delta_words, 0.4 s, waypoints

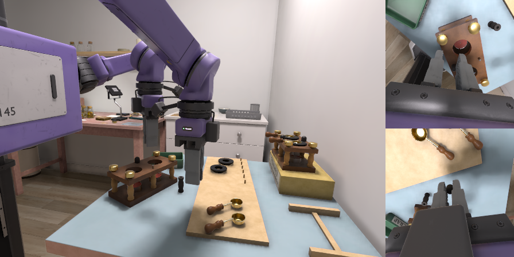R 7 180 402, 1 100 0, -29 0 -96, 12. L -111 147 551, 0 100 0, 41 0 -91, 25. Base. Camera 263, 0 20 98, 100 -2 0

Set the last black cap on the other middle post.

R left 78 up 29 away 65 tipaway 0 close 12 L right 52 up 1 away 58 ccw 18 B500500500
